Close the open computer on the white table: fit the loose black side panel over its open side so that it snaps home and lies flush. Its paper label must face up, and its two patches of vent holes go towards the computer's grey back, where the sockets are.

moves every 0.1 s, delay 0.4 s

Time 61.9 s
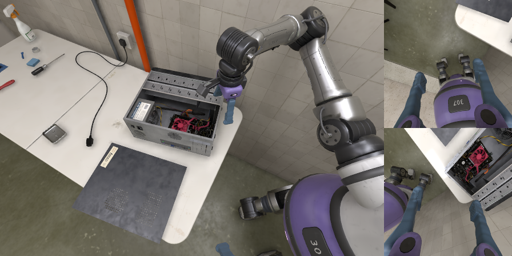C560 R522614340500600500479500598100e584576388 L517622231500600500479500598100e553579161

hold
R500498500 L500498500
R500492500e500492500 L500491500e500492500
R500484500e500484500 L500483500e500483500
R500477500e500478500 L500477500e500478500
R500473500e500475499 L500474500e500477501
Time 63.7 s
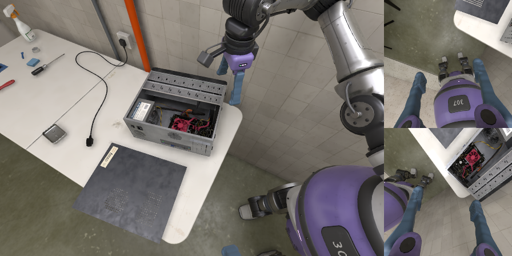C560 R522591341500600500479500598100e584552388 L517598231500600500479500598100e553555160

hold
R498501498498501501500
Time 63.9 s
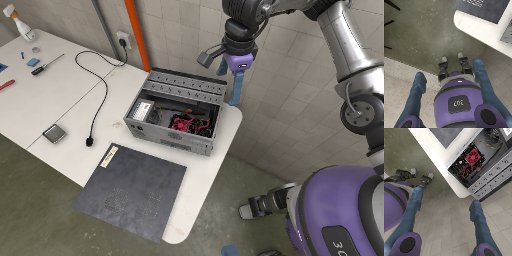C560 R521591341500600500479500598100e584553388 L517598231500600500479500598100e553555160

R495502495496503502500
R492503493493505502500
R489504490490507503500
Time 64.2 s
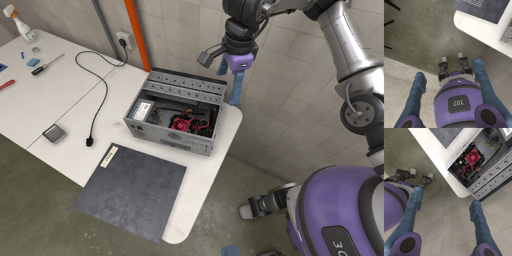C560 R522591341500600500479500598100e584553388 L517598231500600500479500598100e553555160

R486505486488510504500
R482505483485512505500e498517504
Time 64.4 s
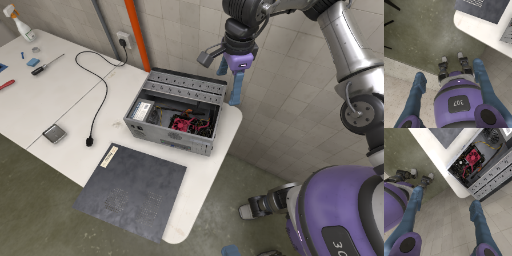C560 R521591340499600498480502598100e584554388 L517598231500600500479500598100e553555160

R479504480481514505500e498520504
R476502477478516504500e497525505
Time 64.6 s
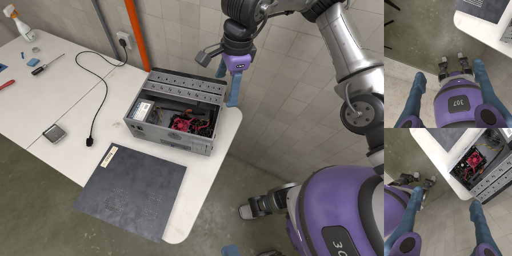C560 R519592338497600492484508598100e583556389 L517598231500600500479500598100e553555161

R473499476475518503500e494528504
R470495475471520502500e496531504
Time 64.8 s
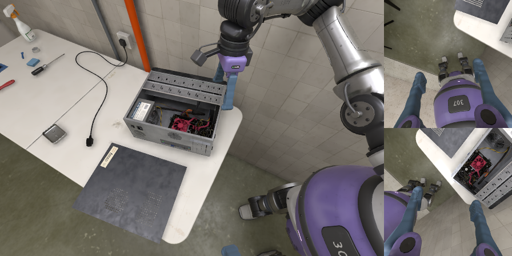C560 R516593334493598482492517598100e582560390 L517598231500600500479500598100e553555161

R467492474468522501500
R465488475466523499500
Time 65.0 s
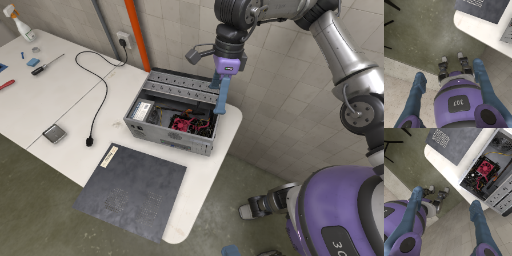C560 R511594330488594468502532595100e582564390 L517598231500600500479500598100e553555161

R462483478463523496500
R460479481459523494500e489537495
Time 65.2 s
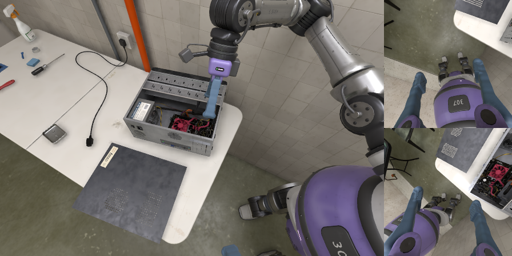C560 R505593324481586452515551585100e580570391 L517598231500600500479500598100e553555161

R458477486456523491500
R457476492453522489500
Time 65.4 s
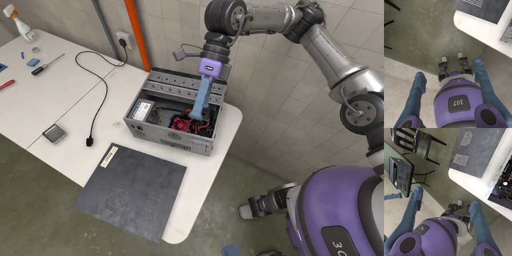C560 R498591318472572437529569566100e579579391 L517598231500600500479500598100e553555161

R457477499451521487500
R457480505448519484500
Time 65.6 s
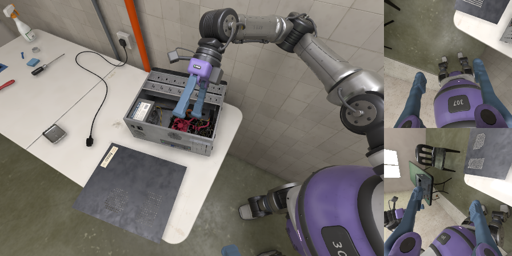C560 R490587313463553424542583537100e577586390 L517598231500600500479500598100e553555161

R457484511446517483500e486544479
R458490516445516483500e486544475
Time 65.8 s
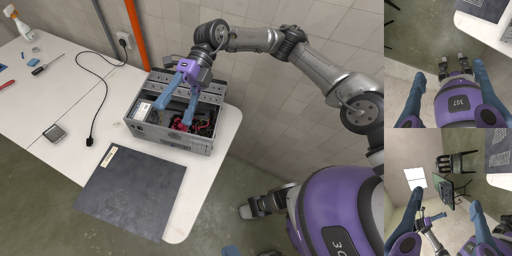C560 R480582310453530417553585500100e574596388 L517598231500600500479500598100e553555161

R460499519444514482500e486541472
R462508521443511482500
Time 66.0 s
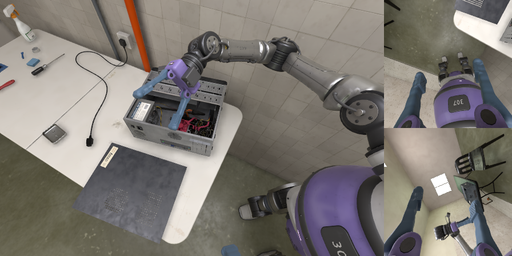C560 R471577310442505419560570461100e571605384 L517598231500600500479500598100e553555161

R464517520442510483500
R467527517442509484500e485534462
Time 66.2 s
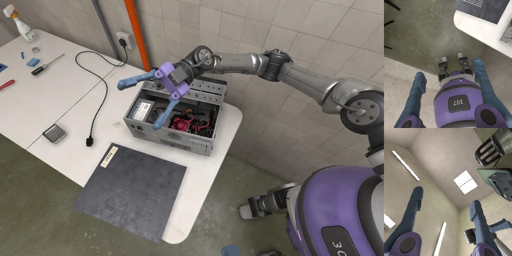C560 R461574313431483429561538431100e568614379 L517598231500600500479500598100e553555161

R472536512443509485500e485530461
R477543506445509486500e486527459
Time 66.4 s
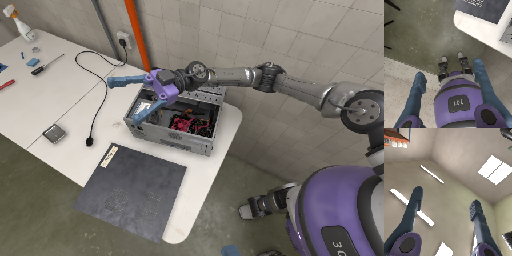C560 R452575317422468447557496418100e565622372 L517598231500600500479500598100e553555161

R481550497447509486500e486523458
R487553489448509487500e487519457
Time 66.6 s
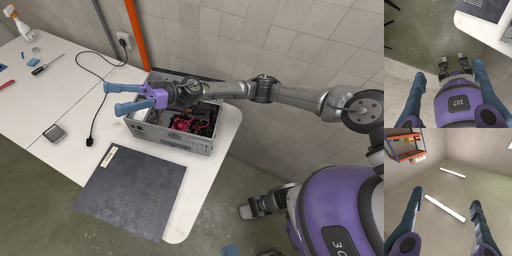C560 R444580321413461469548453426100e562630364 L517598231500600500479500598100e553555161

R493555483451510488500e489516456
R497553478454512489500e489513456
